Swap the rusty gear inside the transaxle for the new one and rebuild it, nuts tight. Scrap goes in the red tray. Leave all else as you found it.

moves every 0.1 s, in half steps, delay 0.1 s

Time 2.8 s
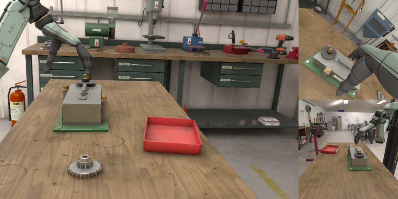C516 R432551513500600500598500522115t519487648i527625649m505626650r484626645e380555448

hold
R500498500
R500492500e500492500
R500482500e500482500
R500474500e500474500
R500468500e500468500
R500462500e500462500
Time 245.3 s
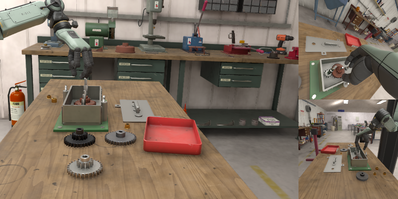C516 R440557530499600500581501442034t519530648i531582650m508582650r487548579e359516479

R512532491
R504518499499502498500
R500508500
hold
hold
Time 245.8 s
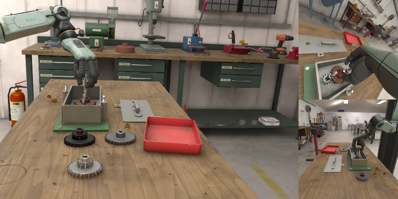C516 R444564528500600500579500439034t519530648i531582650m508582650r487548579e361516479

R500510500t500497500i499504500m500504500
R498522501t500493500i499507500m500507500
R498536501500498500500t500494500
R500546500
R500550500500498500500
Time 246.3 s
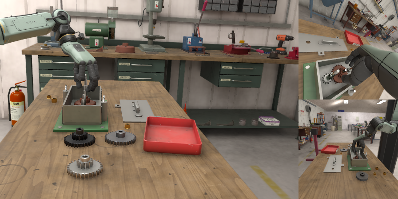C516 R444569528500600500579500439045t519524649i530588650m508588650r487548579e360516479

R500544500
R500532500
R499520498
R500510500
hold
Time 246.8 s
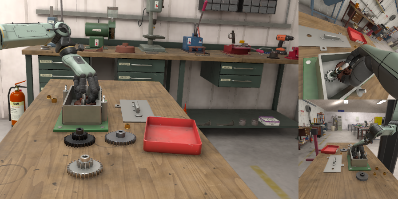C516 R444579528500600500580500440047t519523648i530589650m508589650r487548579e360516479

hold
R500502500t501504500i500496500m500496500
Rt501506500i500494500m500495500
Rm500495500
Rt500504500i500494500m500495500
Rt500504500i500494500m500495500
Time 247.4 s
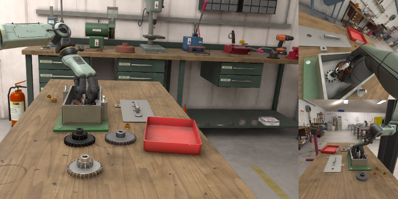C516 R445579528500600500580500440038t520528649i530584650m508585650r487548579e360516479

Ri500494500m500495500
Rt500499500i500498500m500498500
R498502501t501513497i499493498m500494498r500500499
Rt502527492i499487496m500488495r500500496
Rt504538487i498481494m500483493
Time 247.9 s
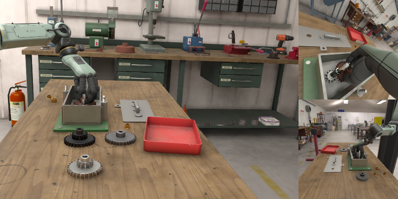C516 R445579528500600500580500440030t519530648i530579650m508580650r487548579e360516479

Rt504535487r500500496
Rt504535487i497480494m499482493r500500497
R502500499r500500497
R502494499r500501497
R500488500
